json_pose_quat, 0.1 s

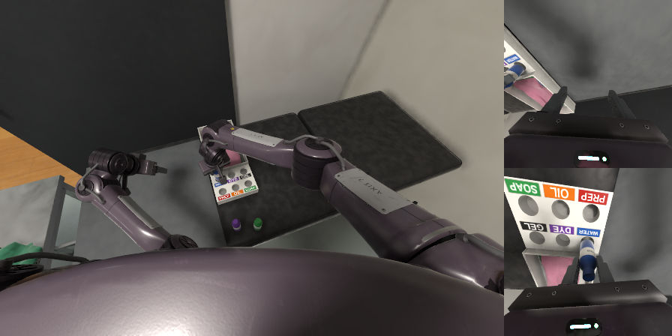R 518 160 111, 22 13 -97, -52 85 -1, 31. L 482 390 173, 42 -4 -91, 9 100 0, 78. Base. Camera 124 3 778, 52 0 -85, 1 -100 0
{"right": {"position": [0.518, 0.160, 0.111], "rotation": [0.125, -0.270, 0.954, 0.033], "gripper": 0.031}, "left": {"position": [0.482, 0.390, 0.173], "rotation": [0.215, 0.042, 0.976, -0.011], "gripper": 0.078}, "base": [0.000, 0.000, 0.000]}

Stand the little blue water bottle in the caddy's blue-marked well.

{"right": {"position": [0.518, 0.158, 0.111], "gripper": 0.028}}
